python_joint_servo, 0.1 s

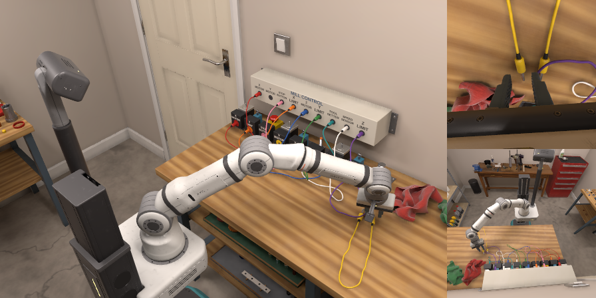R joints 49 52 61 23 62 -81, 589 -494 53, 34 14 -93, -37 93 0, 30. Torso joints 382. Base. Camera -434 -910 1110, 54 60 -59, 69 -71 -9
arm.servo_j([0.858, 0.902, 1.072, 0.406, 1.074, -1.411])
arm.gripper.move(0.030)
torso.move(0.382)
base.move(0.000, 0.000, 0.000)

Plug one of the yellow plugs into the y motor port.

arm.servo_j([0.863, 0.941, 1.047, 0.417, 1.093, -1.479])
